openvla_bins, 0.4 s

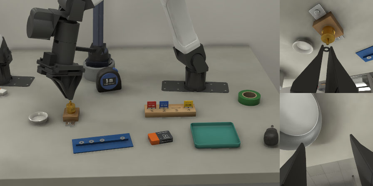R -456 17 1098, 0 87 49, 100 3 -5, 75. L -184 5 1222, -20 95 25, 72 32 -62, 11. Camera 639, -1 -88 -47

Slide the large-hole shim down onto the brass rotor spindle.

128 128 128 128 128 128 255 130 132 130 129 139 128 23
